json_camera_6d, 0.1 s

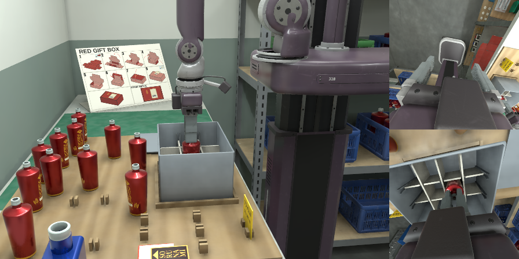R -11 18 947, 1 94 33, -12 -33 94, 15. L 438 -8 648, 0 94 33, -99 4 -11, 94. Base. Camera 1277, 0 -94 -33
{"right": {"position": [-0.011, 0.018, 0.947], "rotation": [-0.993, 0.043, -0.108, -0.116, -0.326, 0.938], "gripper": 0.015}, "left": {"position": [0.438, -0.008, 0.648], "rotation": [0.113, 0.325, -0.939, -0.994, 0.041, -0.105], "gripper": 0.094}, "base": [0.000, 0.000, 0.000]}

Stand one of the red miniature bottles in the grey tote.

{"right": {"position": [-0.011, 0.017, 0.947], "rotation": [-0.993, 0.036, -0.110, -0.116, -0.327, 0.938], "gripper": 0.030}, "left": {"position": [0.439, -0.008, 0.648], "rotation": [0.113, 0.325, -0.939, -0.994, 0.040, -0.106], "gripper": 0.094}, "base": [0.000, 0.000, 0.000]}
